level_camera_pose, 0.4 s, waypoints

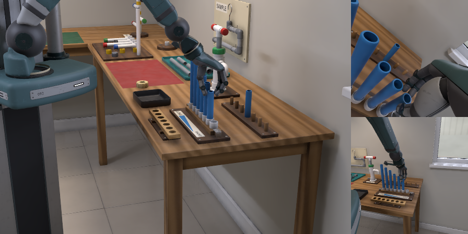R 116 466 1528, 0 100 0, 99 0 15, 22, tips 15 28 124, 24 66 125, 7 66 125. Base. Camera 1408, 0 34 94, 100 0 0
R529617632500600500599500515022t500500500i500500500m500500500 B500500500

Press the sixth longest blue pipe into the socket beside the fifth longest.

R529612632500600500599500514007t500507500i500491500m500492500
